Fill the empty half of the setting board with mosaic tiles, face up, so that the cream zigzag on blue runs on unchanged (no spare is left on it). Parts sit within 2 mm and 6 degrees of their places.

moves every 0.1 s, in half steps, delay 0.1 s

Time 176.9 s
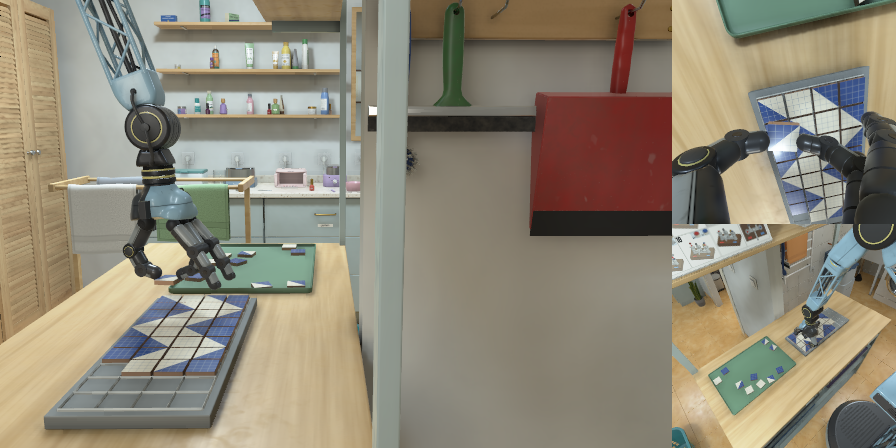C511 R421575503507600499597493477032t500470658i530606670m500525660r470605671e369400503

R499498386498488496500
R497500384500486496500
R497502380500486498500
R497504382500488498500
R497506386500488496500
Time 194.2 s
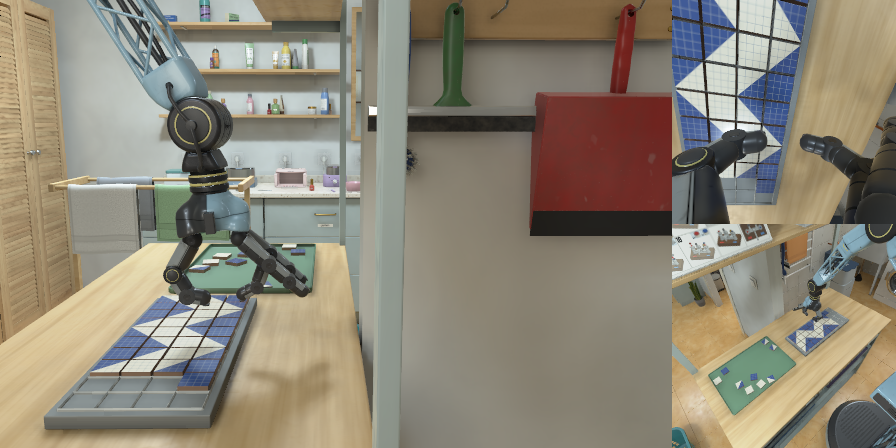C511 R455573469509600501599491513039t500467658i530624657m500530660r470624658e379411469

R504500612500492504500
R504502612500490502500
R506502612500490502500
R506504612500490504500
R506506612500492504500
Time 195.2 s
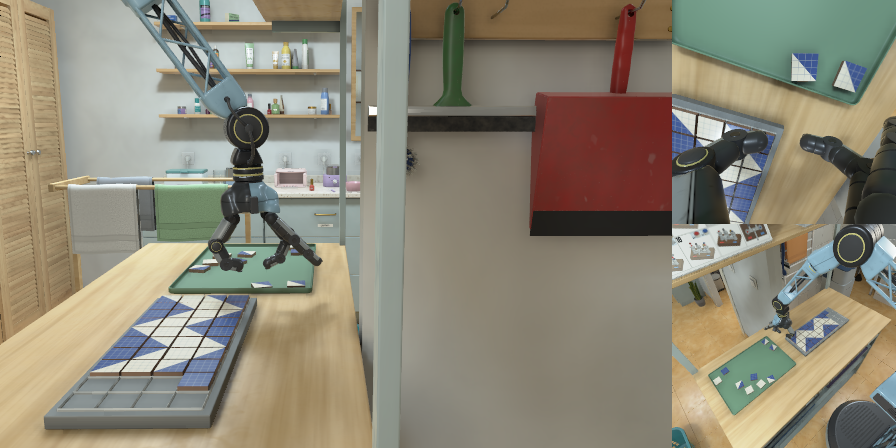C511 R458576531502600501596498529038t500468658i530624657m500530660r470624658e383420507

R505516586500494500500
R504516568500494500500
R503518550
R502520532
R499520520
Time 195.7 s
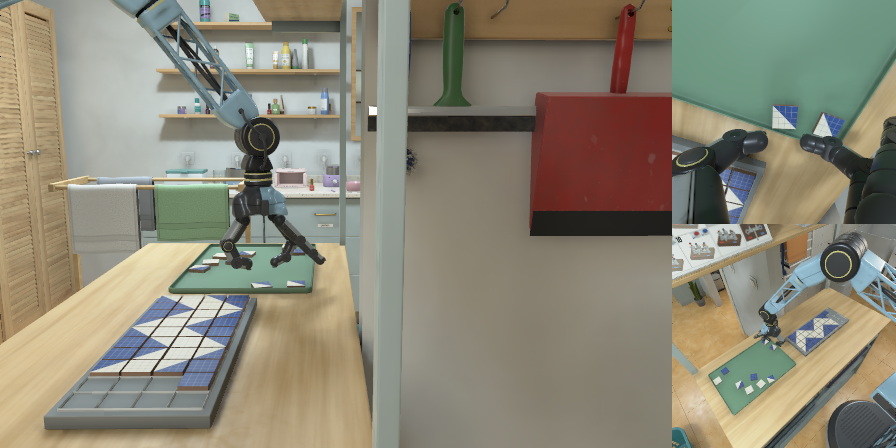C511 R459581547502600500594499533038t500468658i530624657m500530660r470624658e384428517

R498518508
R500514502
R502510500
R502508500
R500504500
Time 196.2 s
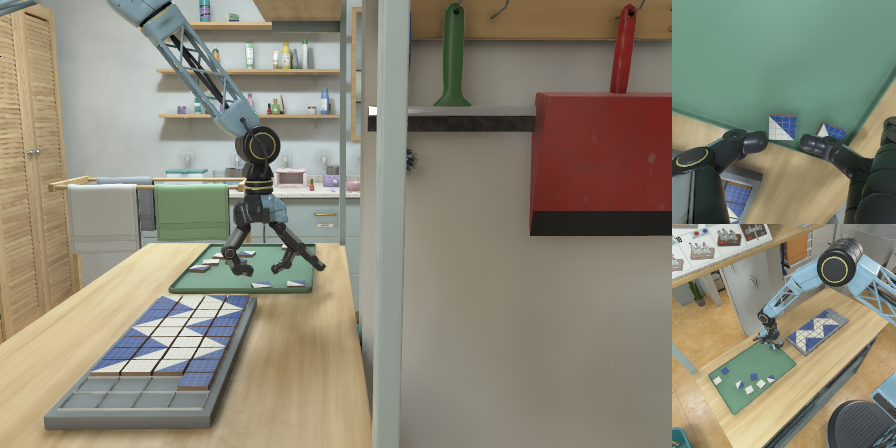C511 R459584549502600500594498533038t500468658i530624657m500530660r470624658e385430518

hold
hold
R498514500
R496526500
R496528500
R498518500
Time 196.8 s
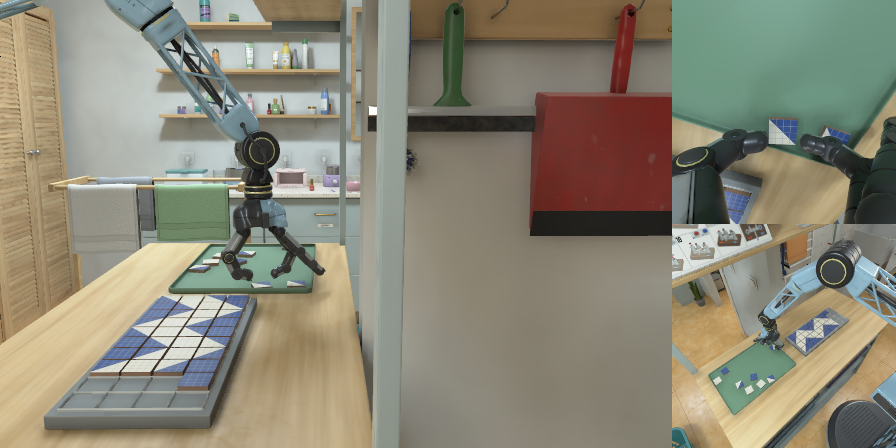C511 R459588549502600500594498533038t500468658i530624657m500530660r470624658e386433519

R498512498
hold
hold
R500500500
hold
hold
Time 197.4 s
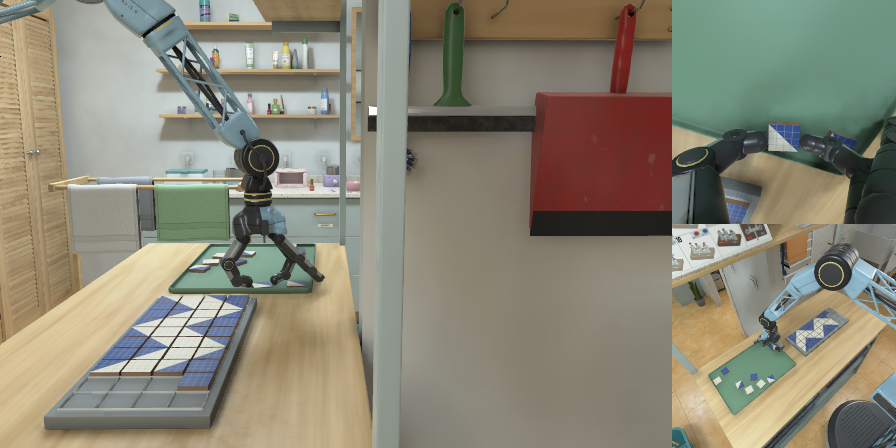C511 R458591549502600500594498533038t500468658i530624657m500530660r470624658e387434519

Rt500504500m500496500r500501499
Rt500505500m500495500
Rm500495500
Rt500501500m500499500
Rt500500499i500498501m500497499r500501499
Rt500501498i500493505m500496498r500497502
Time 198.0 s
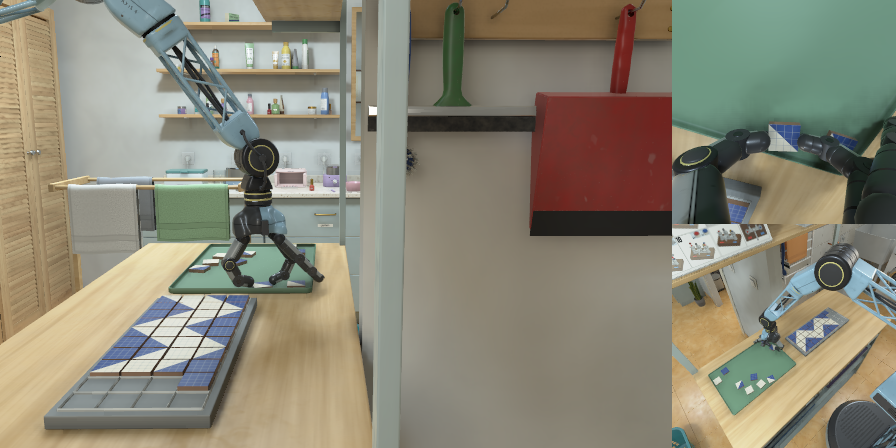C511 R458591549502600500594498533032t500471659i530624658m500527660r470622659e387434519

R500500500t500502498i500493506m500495498r500495504
R500496500i500493505r500495504
R500492500i500493505r500498501
R500488498i500492506r500499501
R498482498i500495504
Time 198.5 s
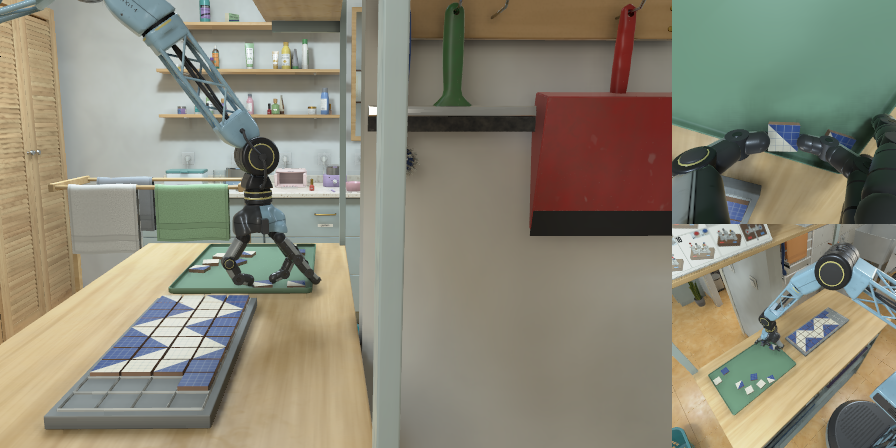C511 R459589549502600500594498533032t500471658i530614665m500526660r470613667e386433519

R498476500i500495504r500501499
R500470492i500493504
R499464476500502500500
R493464452r500498501
R490466430502504500500r500496503
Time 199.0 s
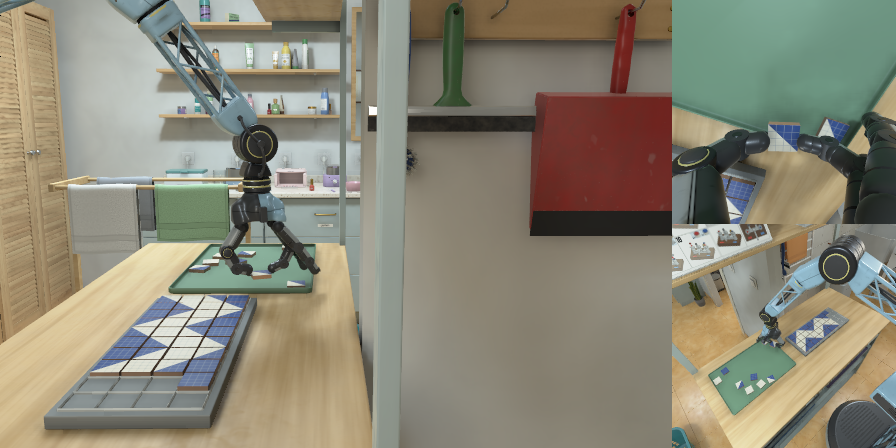C511 R458581544502600500595498532032t500471658i530605671m500526660r470613666e384426515

R487472413502506498500
R488478397502508498500r500496502
R484482389500510498500r500499500
R485484387500510498500
R485488387500508498500r500497502
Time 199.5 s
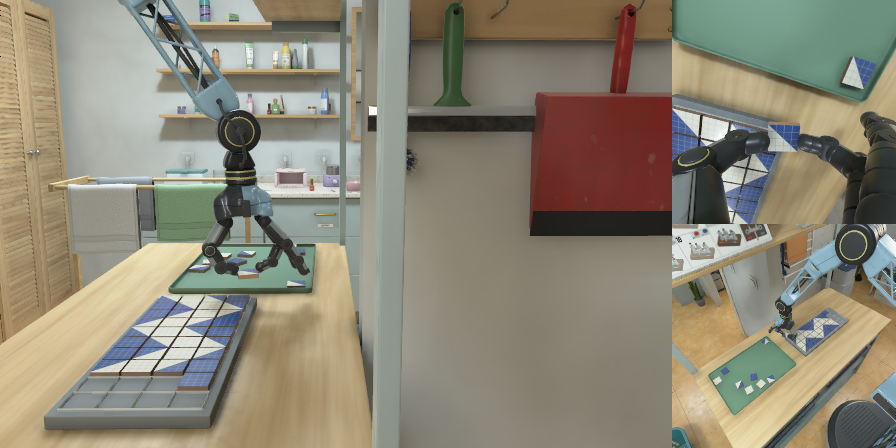C511 R454576517505600501597495525032t500471658i530605671m500526660r470609669e381415500

R483490387500508498500
R483492387500510498500
R483494387500510498500
R485496387500510498500
R485496387500510496500
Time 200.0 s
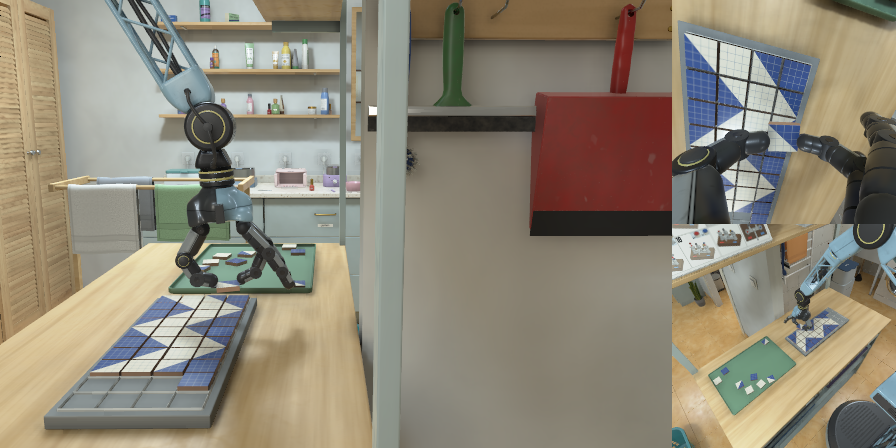C511 R450574488507600501598493517032t500471658i530605671m500526660r470605671e379410482

R485498387500510496500
R483500387502508498500
R485502387502508498500
R483504385500510496500
R484506389500510496500
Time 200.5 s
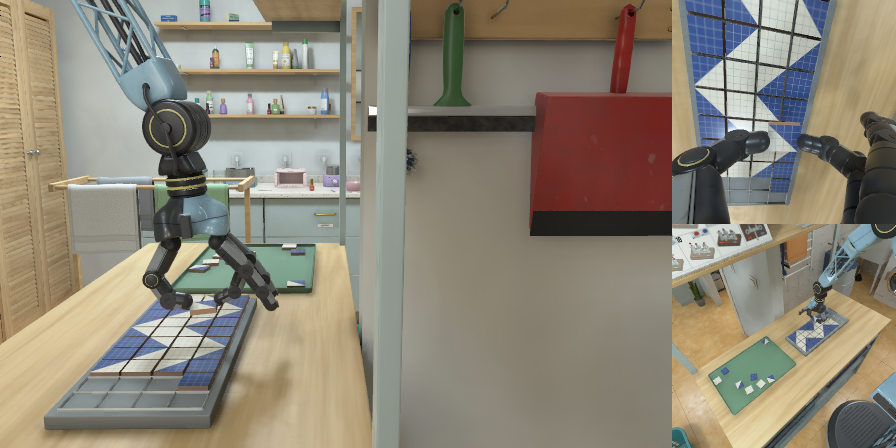C511 R446574458511599501599489509032t500471658i530605671m500526660r470605671e375408462

R484506389500508496500
R486510393500508498500
R487514405500506498500
R490516422500504498500
R490516438500504498500
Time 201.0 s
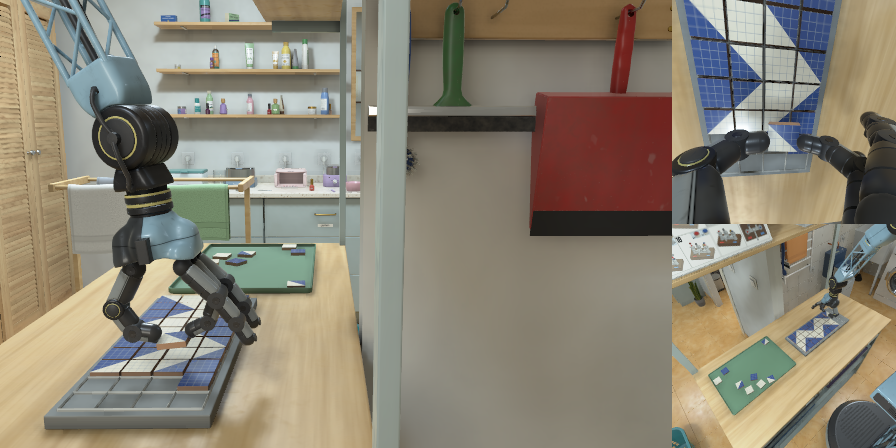C511 R443577434513599501599487503032t500471658i530605671m500526660r470605671e373410447

R493516456
R496518472
R499518486
R500516494
R500512498
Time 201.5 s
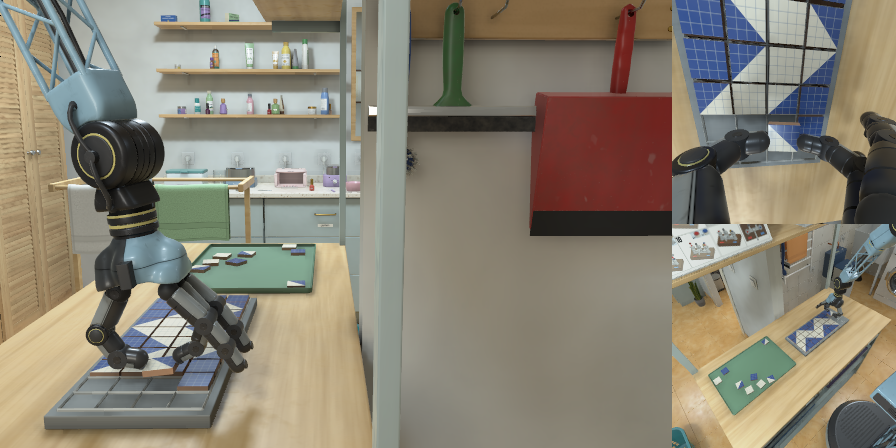C511 R442582425514599501599486501032t500471658i530605671m500526660r470605671e372415439

R498508500
R498506500
hold
R500502502
hold
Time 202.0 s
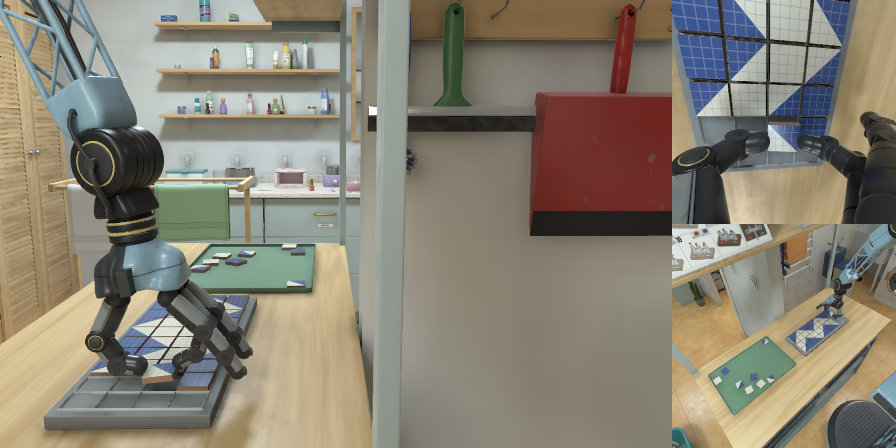C511 R442583425514599500599486501032t500471658i530605671m500526660r470605671e373416439

R500500500
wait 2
R500506502
R500514504t500502500i500501500r500501499
R500514504i500502499m500496499r500502498
R500510502i500502499
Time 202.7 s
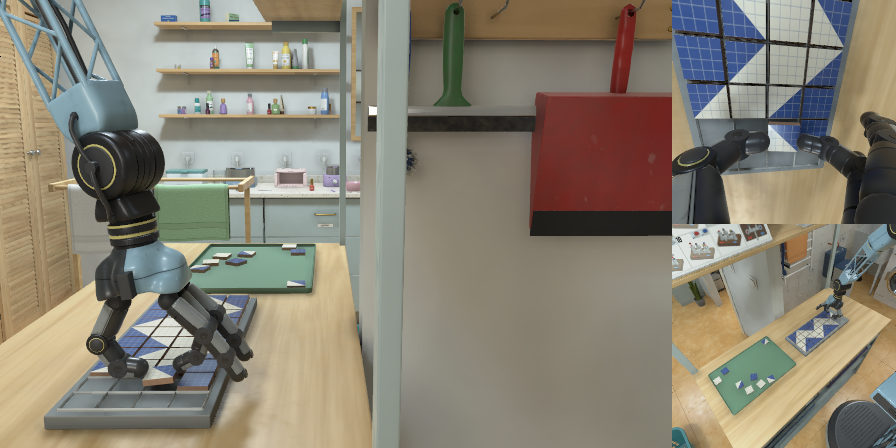C511 R442585425514599501599486501032t500471658i530605671m500526660r470605671e374417439

R500504500t500502499i500502499m500497499r500503498
Ri500502499
Ri500502499r500502499
R500500500
Ri500501499r500501499
hold
Rt500501499m500498499
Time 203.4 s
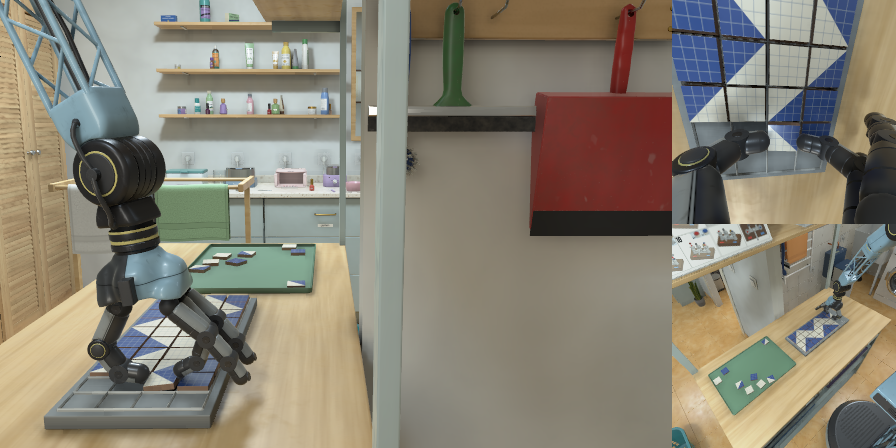C511 R442586425514599500599486501032t500471658i530609668m500526660r470609668e374418439

Rt500501500m500499500
Rt500499500i500500501m500501500r500500501
R500500500500500502500
Rt500498500i500499501m500502500
R500498500t500497500i500505496m500504500r500505496
R500494500t500498500i500510492r500510492
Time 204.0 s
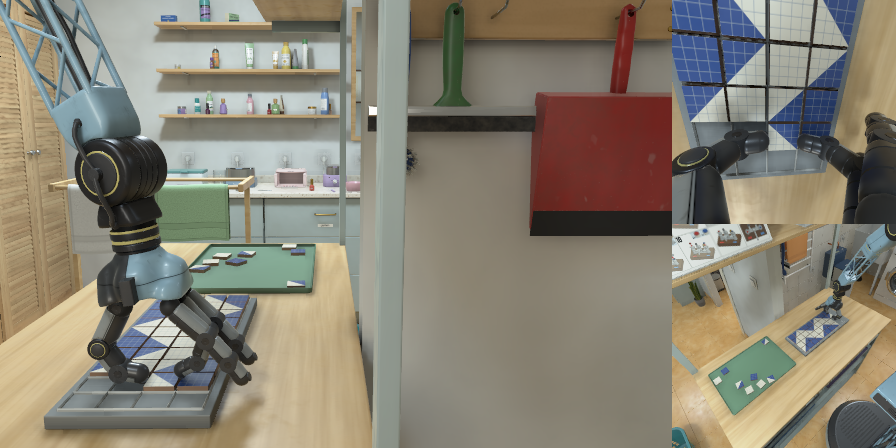C511 R442586425513599501599487501033t500470658i530610669m500526660r470610669e375418439

R500490500i500512491r500512491
R500486500i500509493r500510492
R500478500i500506495r500506495
R500472504
R497468520500494502500i500502498
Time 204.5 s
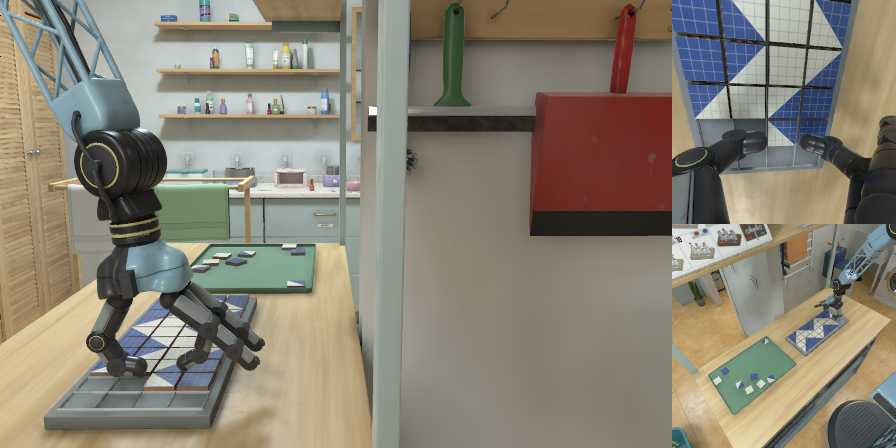C511 R442582425513599500599487501039t500468658i530623659m500530660r470623658e373415440

R492468543500488502500r500501499
R490472569498482502500
R487480587498478502500
R486486601500474502500
R482488609500470502500
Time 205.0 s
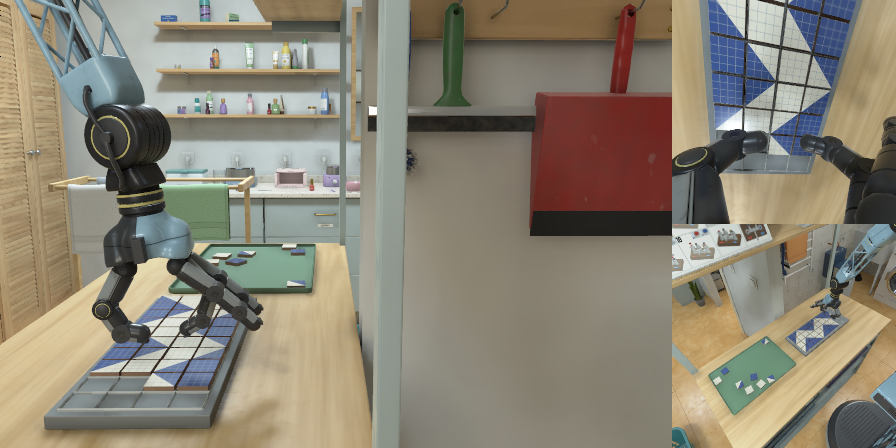C511 R439576441512599501598488516039t500468658i530624657m500530660r470624657e371408450

R482488611500468502500
R482492613500466504500
R484496613500466504500
R484496613500466502500
R482496613498464502500
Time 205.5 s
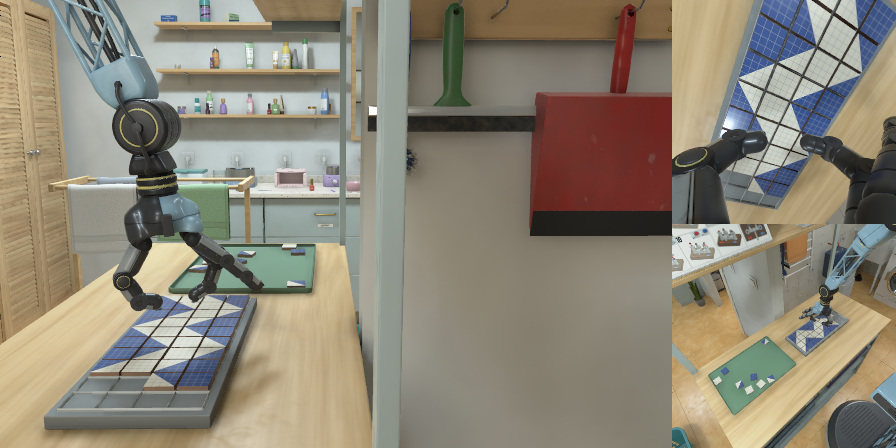C511 R435573471509600504589490544039t500468658i530624657m500530660r470624657e372404464

R482496613498464502500
R482498613498464504500
R482500613500464504500
R482500613500462502500
R482502613498462502500
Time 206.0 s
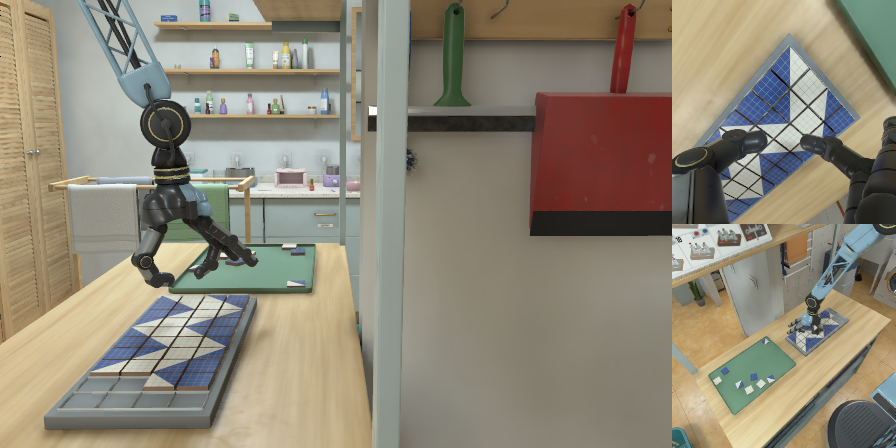C511 R431573498505600505572493569039t500468658i530624657m500530660r470624657e373403477

R482502613498462502500
R482502613498462502500
R484502613498464500500
R483502615498464500500
R482504613498464500500
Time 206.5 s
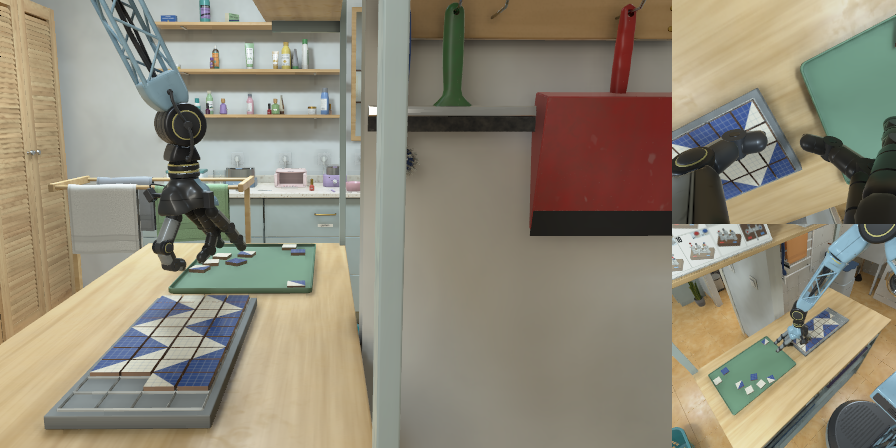C511 R426573527502600504544495590039t500468658i530624657m500530660r470624657e374405493

R484506611500464500500
R482506611500464502500
R482506613498466500500
R483508615498466500500
R483510615498468500500
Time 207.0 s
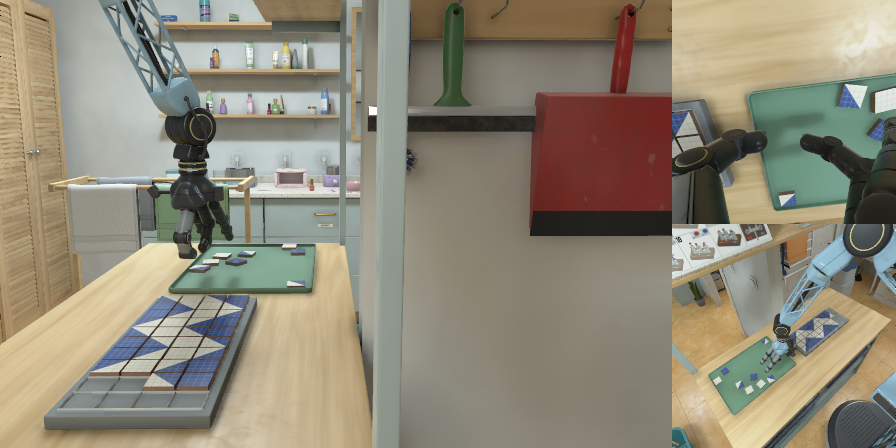C511 R421575560500600503510497599039t500468658i530624657m500530660r470624657e376411513

R484512611500470500500
R482512609500470500500
R484514601500474498500
R485516589500478498500
R488516569500486498500
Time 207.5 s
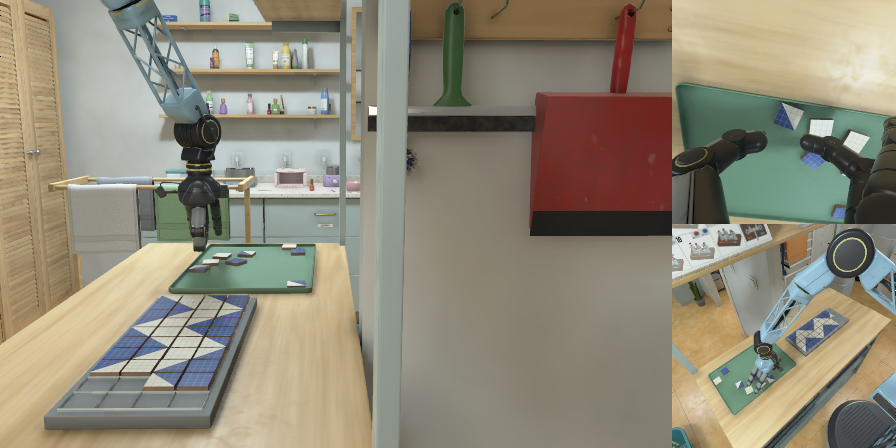C511 R418578586499600501485499599039t500468658i530624657m500530660r470624657e376419525

R493514552500492500500
R494516534500496500500
R497518522
R499516510
R500514502
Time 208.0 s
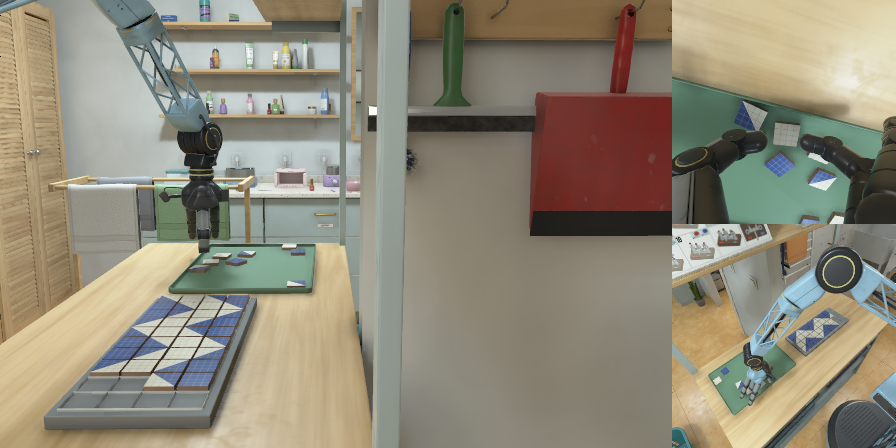C511 R416583599500600500477500597039t500468658i530624657m500530660r470624657e376426534

R500510498
R500506498
R500504500
hold
hold
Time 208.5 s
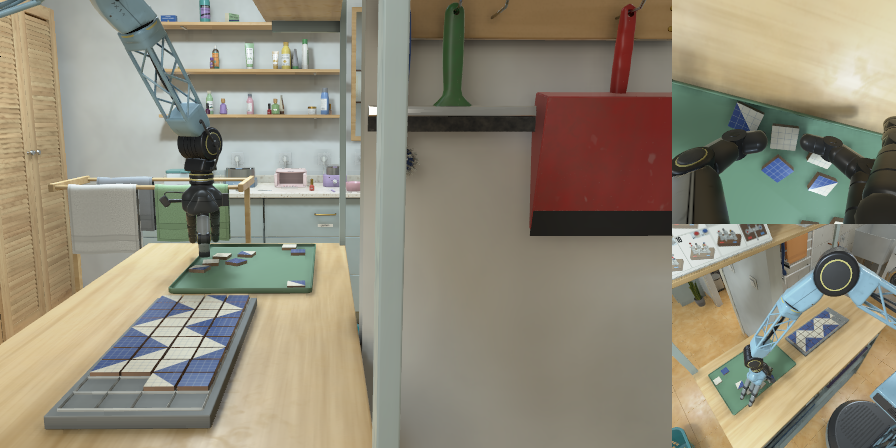C511 R416585600500600501478499597039t500468658i530624657m500530660r470624657e377428535

hold
R506502502502504500500
R512504505502508500500
R516506505500510500500
R514508505500508500500
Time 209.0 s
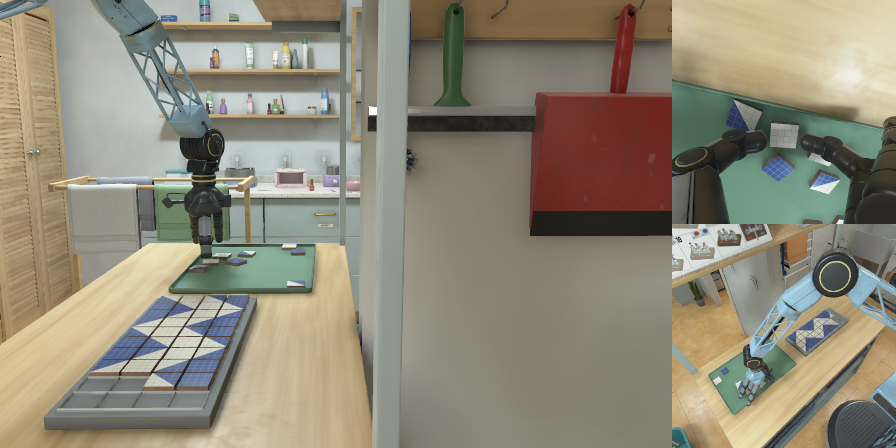C511 R417586600500600501481499598039t500468658i530624657m500530660r470624657e377429535

R508512504
R504516500
R500516500
R500514500
R500510500
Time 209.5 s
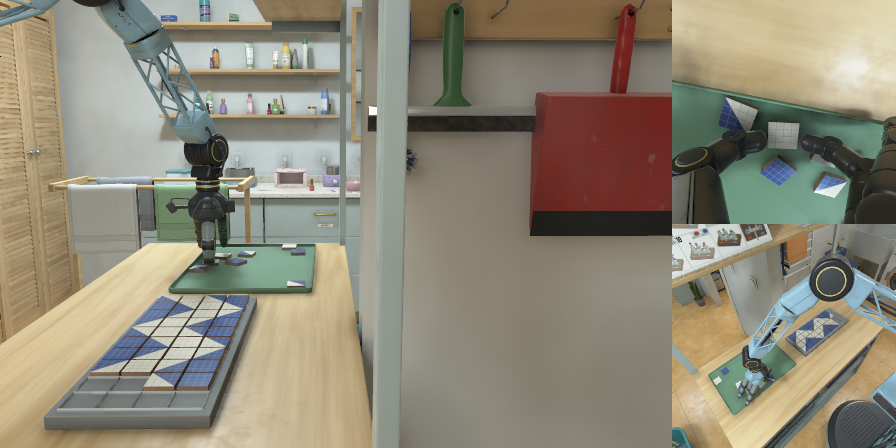C511 R419590601500600501484499599039t500468658i530624657m500530660r470624657e378432536

R500506500
hold
hold
Rt500504500m500496500
Rt500505500m500495500
Rt500505500m500495500
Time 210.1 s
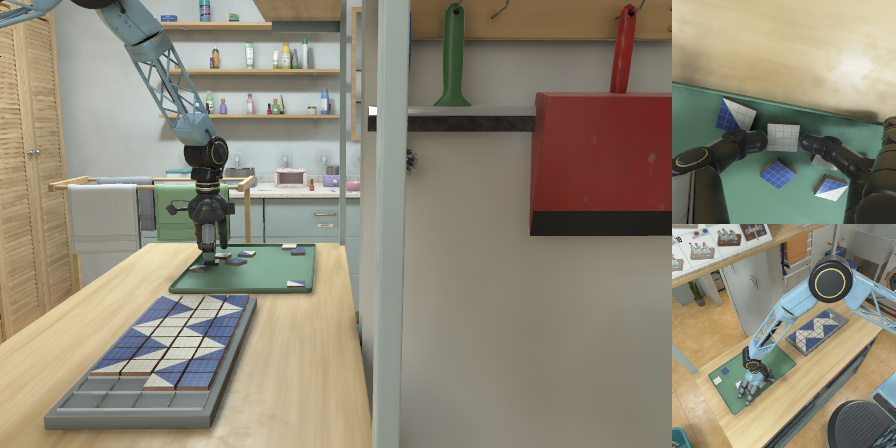C511 R419591601500600501484499599034t500470658i530624657m500527660r470624657e379433537

Rt500504500m500495500
Rt500500499i500499501m500497498r500499501
Rt500501499i500494505m500495498r500494505
R500500500i500493506r500493506
R500498498t500503499i500492506r500492506
R500494498i500492506r500492506
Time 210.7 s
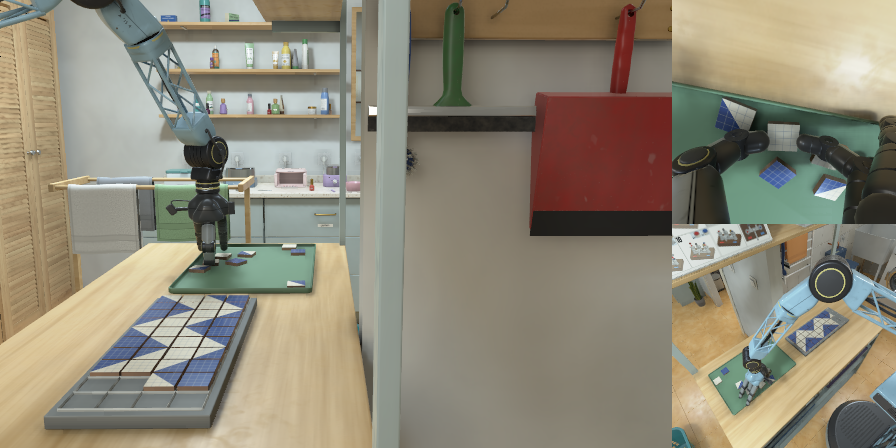C511 R419590601500600502484498599032t500470658i530620661m500525660r470618662e379433537

R500488498500502500500i500492506m500496499r500492506
R500482498i500492506r500493505
R500476500500500500500i500492505r500493505
R501470490500502500500i500492505r500494503
R503466474500508500500
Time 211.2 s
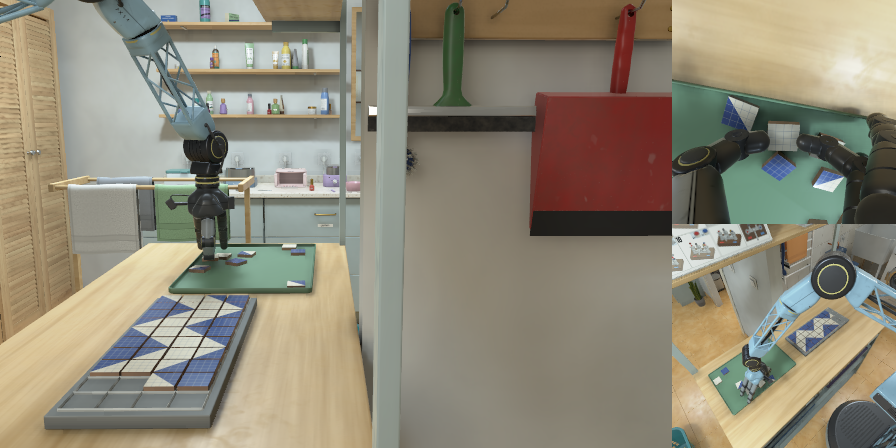C511 R419585600500600502485498599031t500470658i530609669m500525660r470607670e378429535

R503466450500514500500
R504470428502518500500
R505478408502522502500
R508480393502526502500
R510482387502530502500
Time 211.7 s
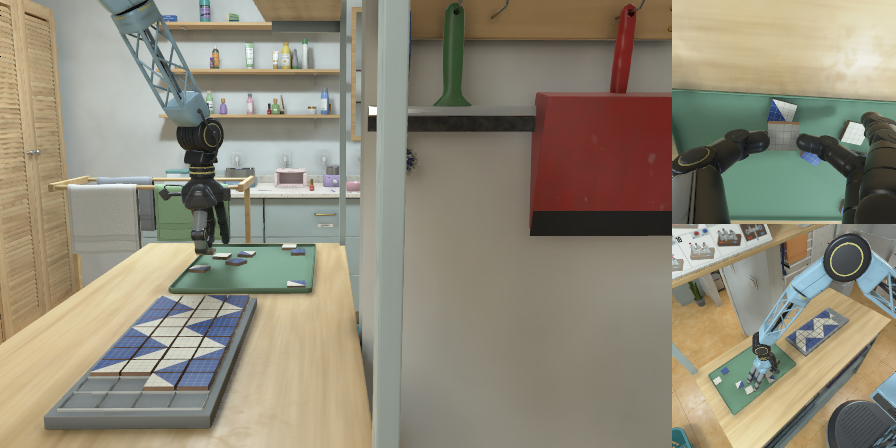C511 R420579584500600503500497600031t500471658i530606670m500525660r470605671e376420526

R507484385502532500500
R507488383502532500500
R507490383500532500500
R507492383500534502500
R507492385502534500500
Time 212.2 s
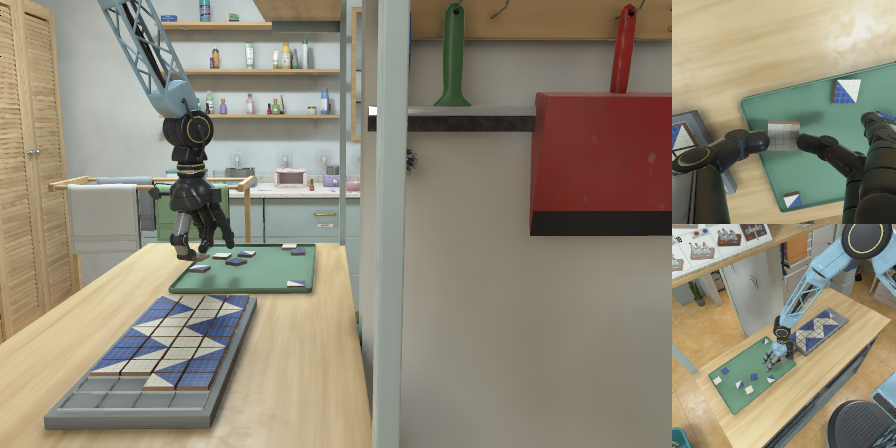C511 R422575550502600505532495595031t500470658i530606670m500525660r470605670e375408507

R507494383502534500500
R507494383502536500500
R509496383502536500500
R509496385502536500500
R507498383500536498500
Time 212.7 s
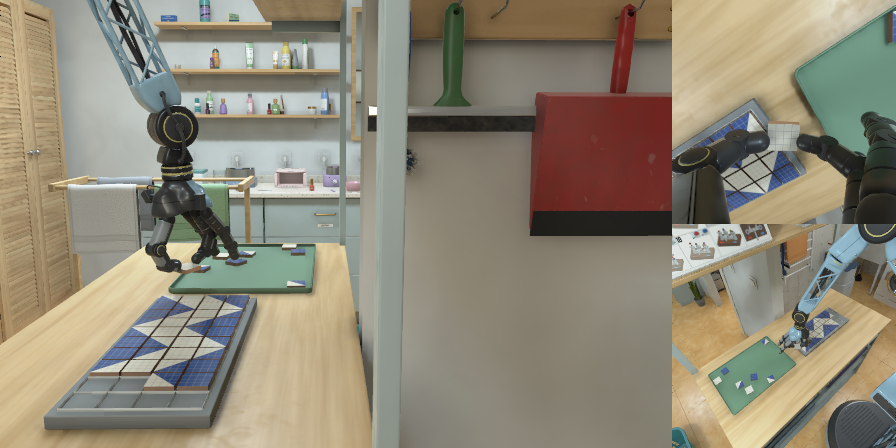C511 R425574520504600506560492579031t500470658i530606670m500525660r470605670e373403489

R505498384500536498500
R505498386502536498500
R507498383502536498500
R507500383500536498500
R507500385500534498500
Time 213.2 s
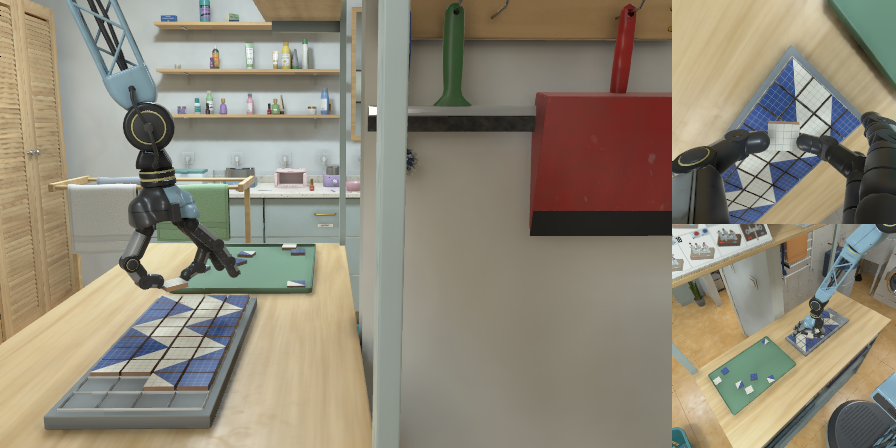C511 R426574489508600505583490555031t500470658i530606670m500525660r470605670e371401473

R507502385502534498500
R509504383502534498500
R507504383500534498500
R507504385500532498500
R508506387500530498500
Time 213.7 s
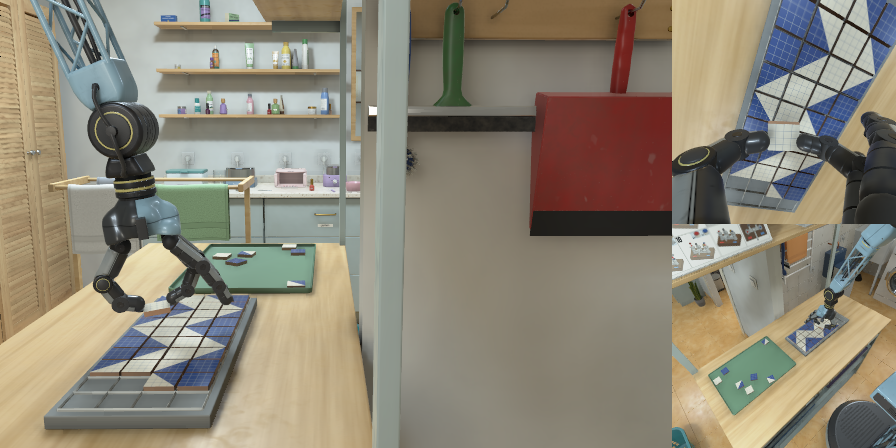C511 R428575459511599503596488527031t500470658i530606670m500525660r470605670e369402456

R507508383500530496500
R506510391500526496500
R506512403500524498500
R505514420498518498500
R504514438498512498500
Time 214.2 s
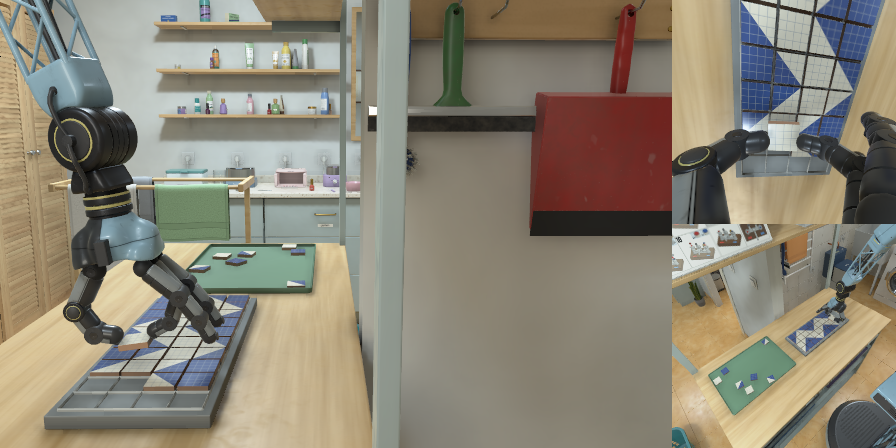C511 R430578432514599501599486505031t500470658i530606670m500525660r470605670e367407442

R504514458
R502516470500502500500
R501518482
R500516494
R500512500
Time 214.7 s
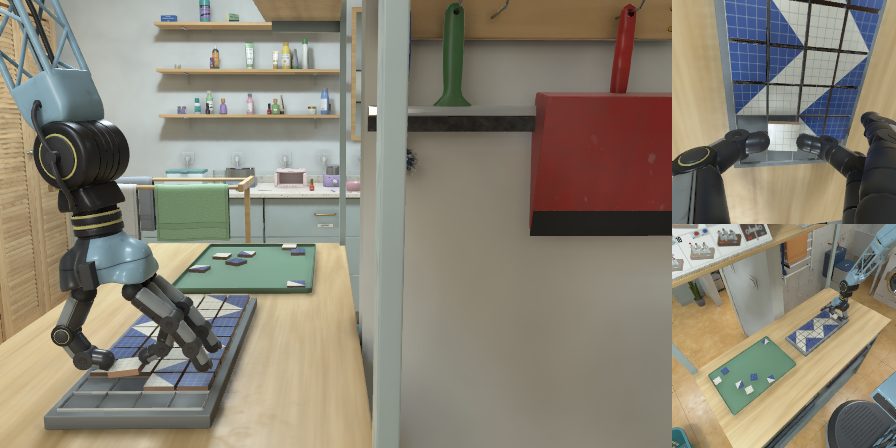C511 R431582425514599500599486502031t500470658i530606670m500525660r470605671e368411437

R500508500
R500506500
hold
hold
hold
R500508500
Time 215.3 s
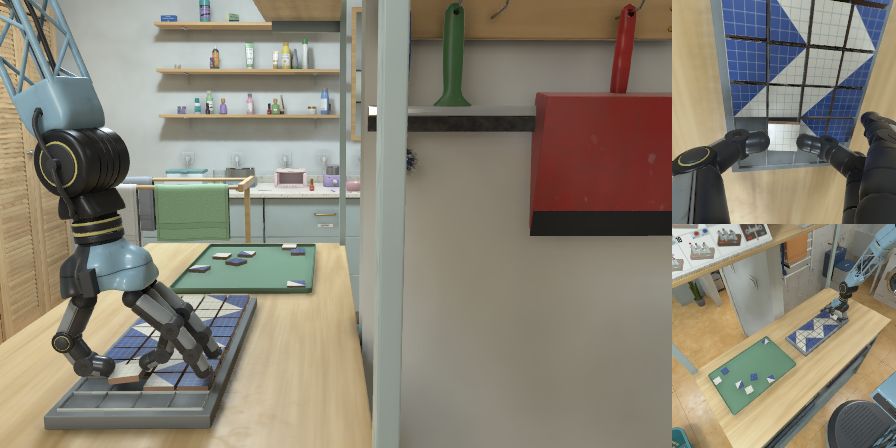C511 R431583425514599500599486502031t500470658i530606670m500525660r470605670e369412437

R500514500i500501500r500501500
R502516500i500501499m500497499r500502499
R502510500i500502499r500502499
R500506500r500502499
Ri500502499r500502499
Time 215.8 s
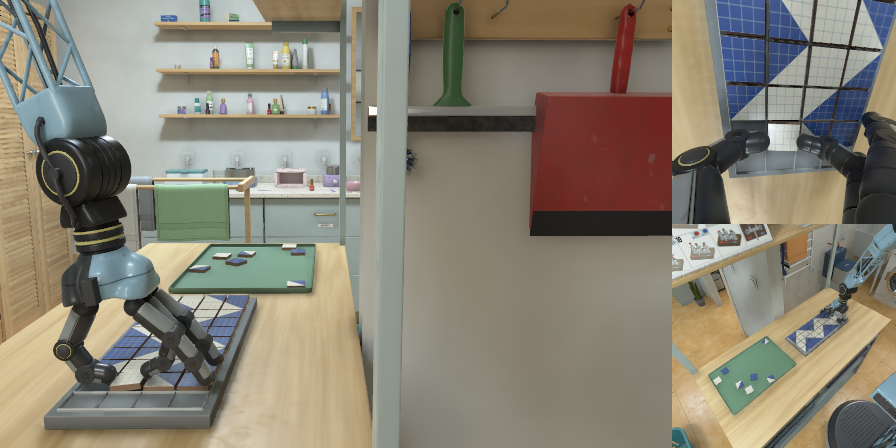C511 R431586425514599500599486502031t500471658i530607670m500526661r470607670e371414437

Ri500501499r500502499
Rt500502499i500501499
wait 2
Rt500501499m500498499
R500500500500500502500t500500501i500499500m500499500
Rt500499500m500501500
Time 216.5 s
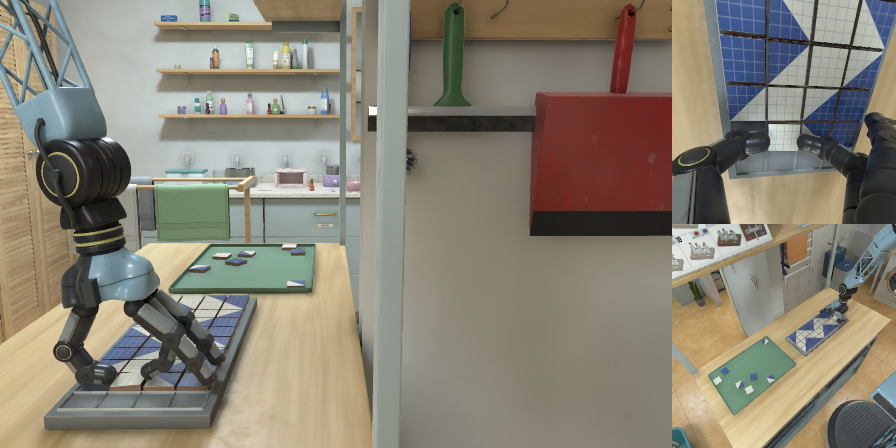C511 R431587425513599500599487502032t500471658i530609668m500526661r470609669e371414437

R500500500500500502500
R500498500t500498500m500502500
R500494500t500497500i500506497m500504500r500506496
R500490500t500498500i500511493r500510493
R500486500i500512491m500502499r500512491
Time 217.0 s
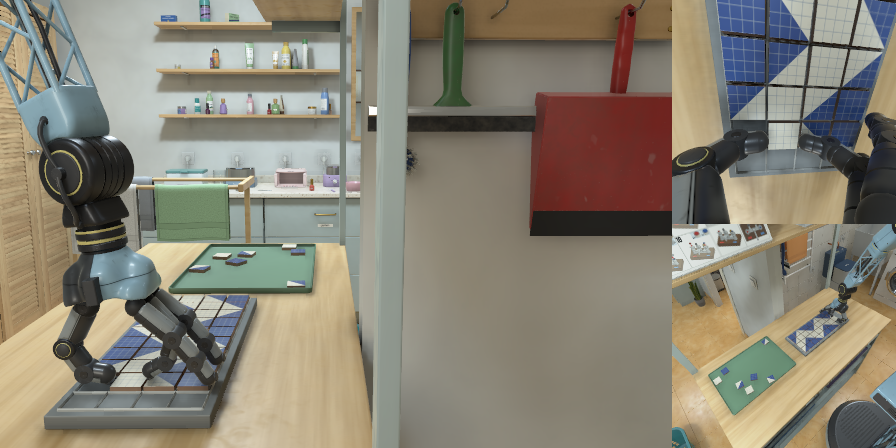C511 R431586425513599500599487502036t500469658i530612667m500529661r470612667e371414437

R500478500i500510493r500509493
R500472504i500507495r500506495
R499470522500502502500i500504497r500504497
R501470544
R504474570
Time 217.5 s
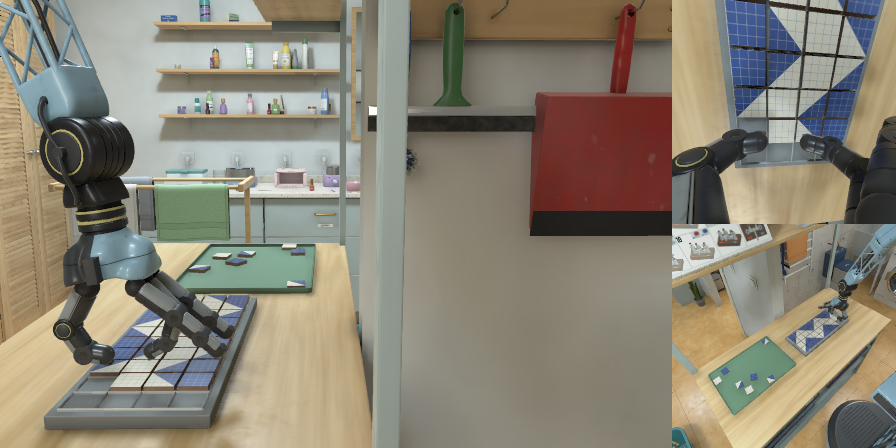C511 R431579429512599500599488501038t500468658i530623659m500530660r470625657e369408442

R503480588500502500500i500503497
R504484602500502502500
R504488610500502502500
R505490614500502502500
R505492614500502502500
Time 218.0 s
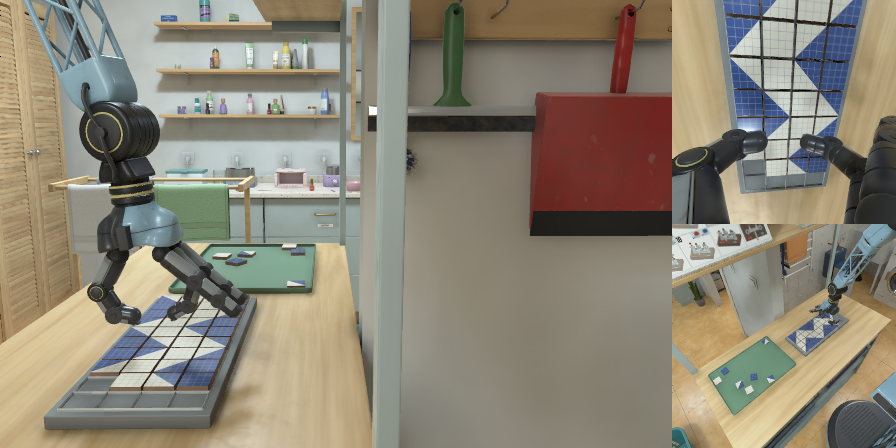C511 R432575456511599500599489499038t500468658i530622659m500530660r470625657e371403462

R503494616500502502500
R505494616500504502500
R505494614
R505496614500502502500
R505498614500502502500
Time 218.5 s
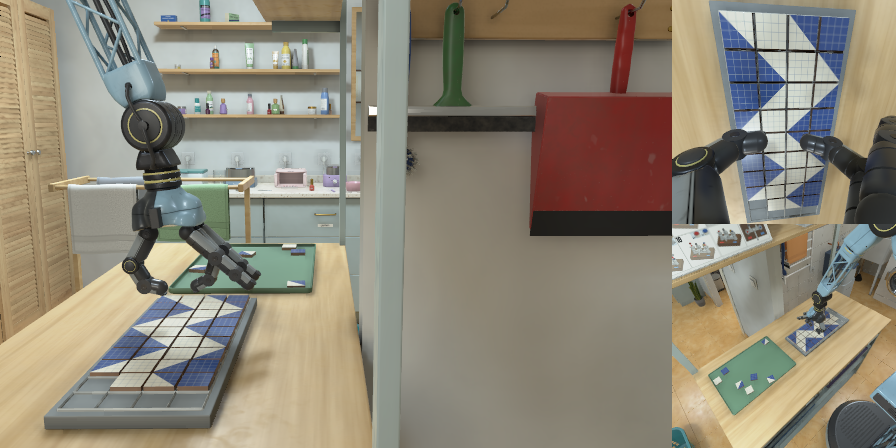C511 R433573483510600500599490497038t500468658i530622659m500530660r470625657e372402481

R505498614500504502500
R505498616
R505498614500502502500
R505500614500502502500
R503502614500504502500
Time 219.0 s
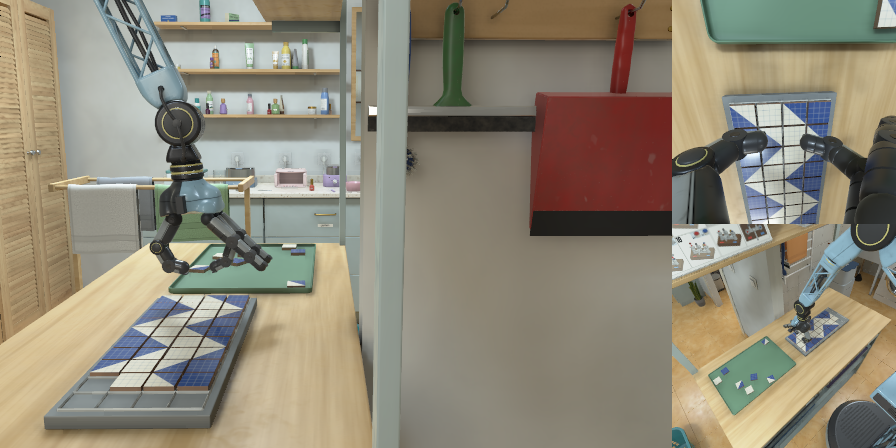C511 R434573513508600500599492494038t500468658i530622659m500530660r470625657e372403503

R505502614
R505500614500502500500
R505500614500502500500
R503502614500504502500
R505504614
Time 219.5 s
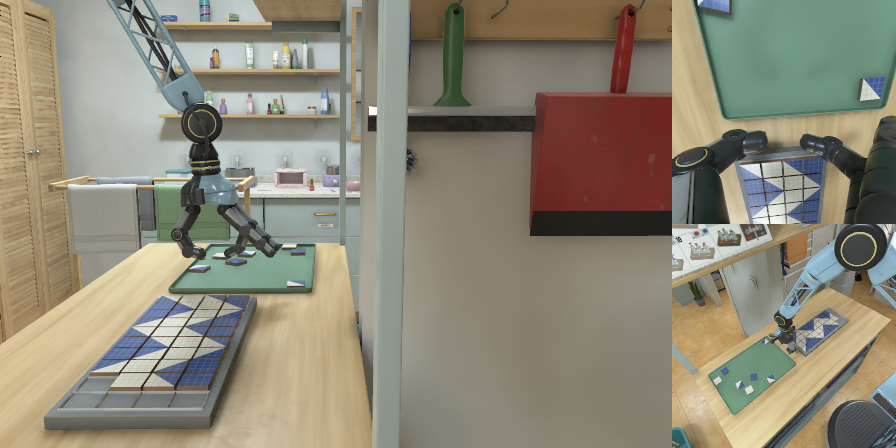C511 R436573546506600499599494490038t500468658i530622659m500530660r470625657e368409528

R505504614500502500500
R503504614502502500500
R503504614502504500500
R504506612
R505508614500502500500
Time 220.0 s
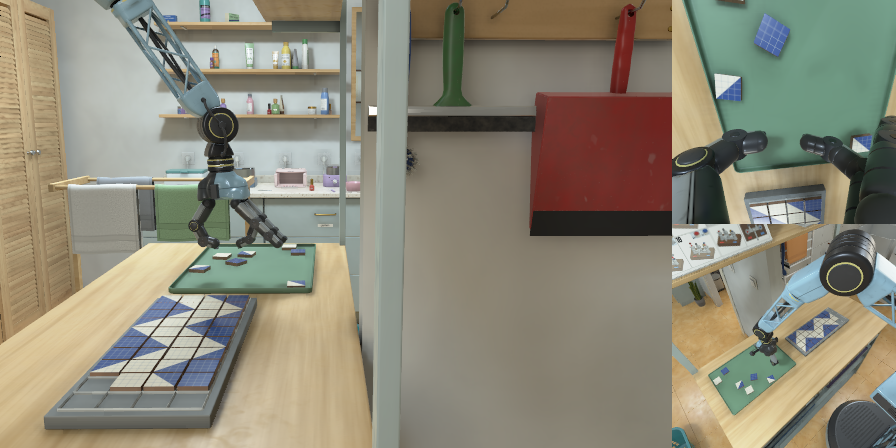C511 R437575576506600499599494488038t500468658i530622659m500530660r470625657e364418545

R505508614500502502500
R505508614
R504510612502502500500
R502512610502504500500
R502514602
